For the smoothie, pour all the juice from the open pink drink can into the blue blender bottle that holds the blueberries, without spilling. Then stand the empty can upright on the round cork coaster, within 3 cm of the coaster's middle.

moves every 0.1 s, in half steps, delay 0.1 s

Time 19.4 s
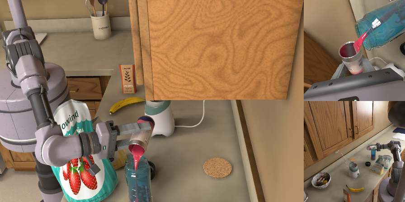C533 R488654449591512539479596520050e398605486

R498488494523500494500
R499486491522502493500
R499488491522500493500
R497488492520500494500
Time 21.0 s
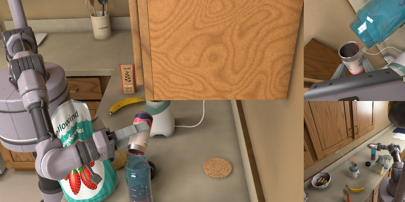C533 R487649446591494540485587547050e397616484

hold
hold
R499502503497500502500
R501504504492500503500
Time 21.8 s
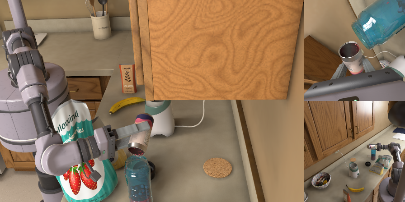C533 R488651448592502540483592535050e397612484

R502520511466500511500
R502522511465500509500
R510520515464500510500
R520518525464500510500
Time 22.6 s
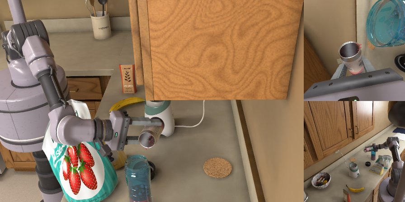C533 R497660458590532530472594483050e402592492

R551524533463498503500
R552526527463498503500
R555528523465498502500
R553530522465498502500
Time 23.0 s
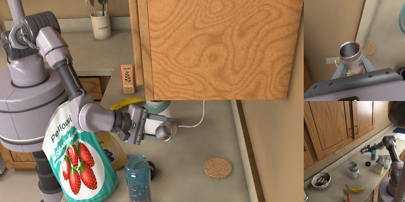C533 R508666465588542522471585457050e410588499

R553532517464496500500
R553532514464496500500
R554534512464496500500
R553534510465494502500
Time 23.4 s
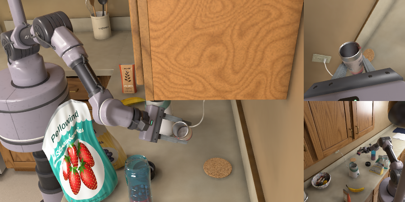C533 R520673469587547514473570434050e417590504

R551534507465492502500
R549534505465492502500
R551534504465492502500
R548534503465492502500
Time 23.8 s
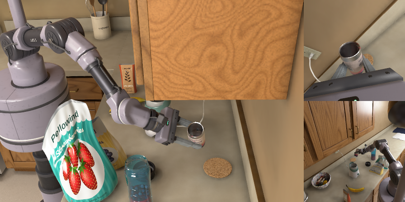C533 R532681471585552507477549416050e425597508

R546534503465490502500
R543536502465490502500
R539536500466490504500
R537538501466490504500
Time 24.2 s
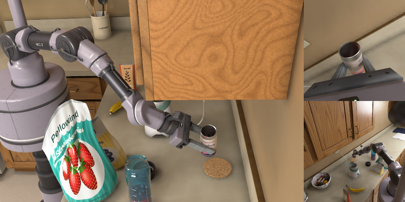C533 R542689472584555500484525404050e430606511

R534540501467490505500
R532544500470492506500
R522542500481496504500
R513538501
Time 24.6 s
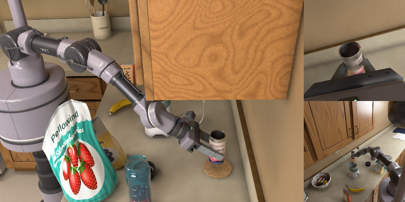C533 R548698472581558493491501400050e435618515

R506528498
R502518499
R500510500
R500504500
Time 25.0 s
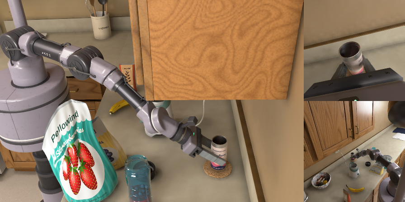C533 R550703472581558492491500400050e435626516

hold
hold
hold
hold
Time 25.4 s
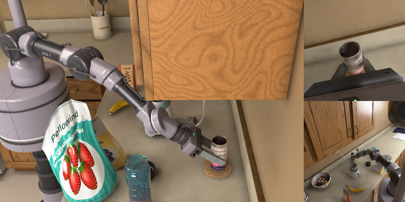C533 R550703472581557492491500400050e435626516

hold
hold
R500502500500500500540
R500502500500500500540
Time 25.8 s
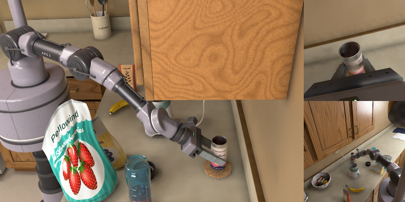C533 R550703472582557492491500400050e435626516

R500502500500500500540
R500502500500500500540
R502502499500500500540
R502498499500500500536
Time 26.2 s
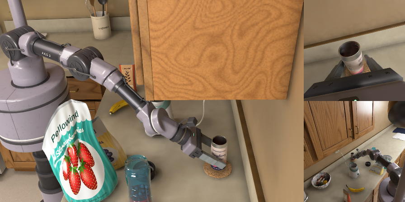C533 R550704472582557492491500400085e435626516

hold
hold
hold
hold
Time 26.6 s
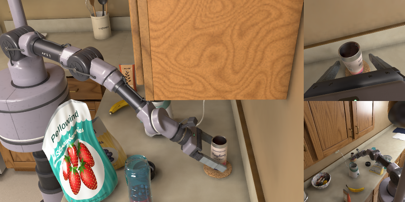C533 R550703472582557492491500400110e435627516

R497498499
R493494500
R484484501
R475472502
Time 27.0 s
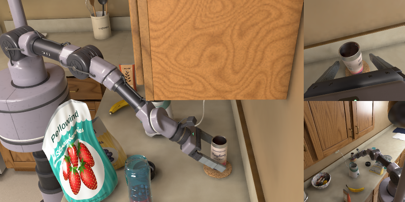C533 R549702472582557492491500400110e435625515

R459460504
R440452507
R432450510
R432458510
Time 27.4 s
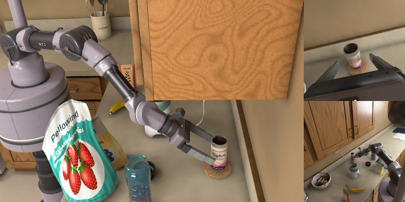C533 R538693473582557492490499400110e433607514

R444472507
R462482504
R478492503
R491498504
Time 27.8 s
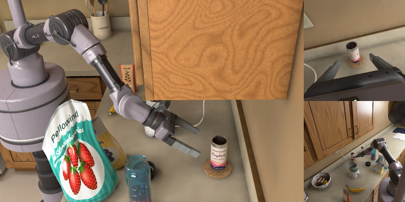C533 R527687474582557492490500400110e427592514

hold
hold
hold
hold
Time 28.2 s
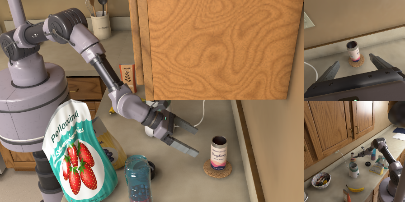C533 R527687474582557492491500400110e427591514

hold
hold
hold
hold
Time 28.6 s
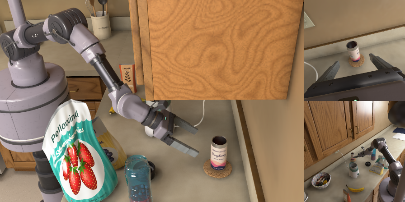C533 R527687474582557492491500400110e427591514

hold
hold
hold
hold
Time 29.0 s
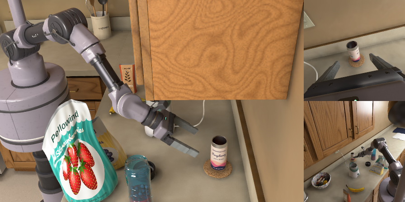C533 R527687474582557492491500400110e427591514

hold
hold
hold
hold
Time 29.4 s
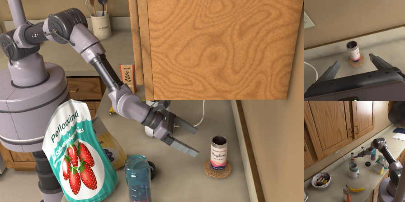C533 R527687474582557492491500400110e427591514

done
